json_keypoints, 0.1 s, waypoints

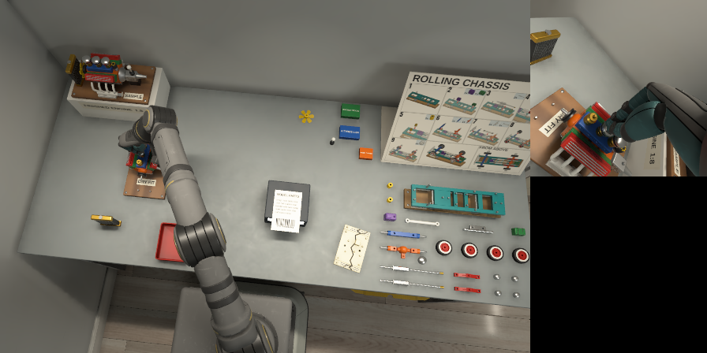R 514 357 131, 1 0 -100, -1 100 0, 0, tips 11 34 104, 17 39 104, 4 39 103. Base. Camera 145 -33 1153, 31 3 -95, 11 -99 0
{"arm": {"points": [513.5, 356.6, 250.7, 514.5, 346.9, 130.7, 514.4, 366.9, 130.8], "thumb": [11.5, 34.4, 104.1], "index": [17.5, 38.8, 104.3], "middle": [3.6, 39.1, 103.3]}, "base": [0.0, 0.0, 0.000]}

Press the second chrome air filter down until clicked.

{"arm": {"points": [514.6, 358.3, 258.7, 516.0, 347.9, 138.8, 515.8, 367.9, 138.7], "thumb": [13.8, 48.1, 98.5], "index": [16.7, 32.8, 101.3], "middle": [3.4, 37.4, 102.4]}, "base": [0.3, -0.8, 0.000]}
